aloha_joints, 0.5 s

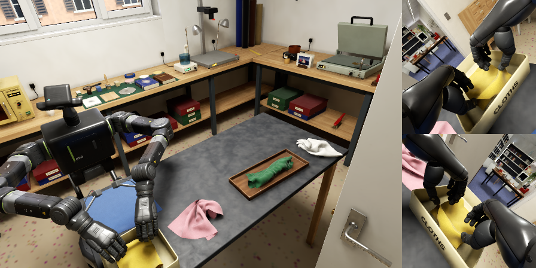R joints 113 24 -105 70 88 -37 28, 711 -58 67, 16 17 -97, 88 42 22, 22, tips 15 28 124, 21 65 126, 4 65 125, -12 65 122, -27 67 109. L joints 108 22 -96 68 81 -42 29, 712 34 66, 16 -17 -97, -88 43 -22, 22, tips 15 -29 124, 21 -65 126, 4 -65 125, -13 -65 122, -28 -67 109. Torso joints 179. Base. Camera 1296 -66 823, -70 47 -54, 59 80 -8
[1.885, 0.386, -1.681, 1.191, 1.417, -0.735, 0.498, 0.22, 0.015, -0.029, 0.124, 0.021, -0.065, 0.126, 0.004, -0.065, 0.125, -0.013, -0.065, 0.122, -0.028, -0.067, 0.109, 1.969, 0.428, -1.832, 1.221, 1.536, -0.649, 0.485, 0.23, 0.015, 0.028, 0.124, 0.021, 0.065, 0.126, 0.004, 0.065, 0.125, -0.012, 0.065, 0.122, -0.027, 0.067, 0.109, 0.179, 0.000, 0.000, 0.000]

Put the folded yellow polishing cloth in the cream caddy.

[1.976, 0.431, -1.656, 1.231, 1.498, -0.825, 0.465, 0.22, 0.015, -0.029, 0.124, 0.021, -0.065, 0.126, 0.004, -0.064, 0.125, -0.013, -0.065, 0.121, -0.028, -0.068, 0.109, 2.061, 0.468, -1.805, 1.254, 1.619, -0.739, 0.444, 0.22, 0.015, 0.029, 0.124, 0.021, 0.066, 0.126, 0.004, 0.065, 0.125, -0.012, 0.065, 0.122, -0.027, 0.068, 0.109, 0.178, 0.000, 0.000, 0.000]
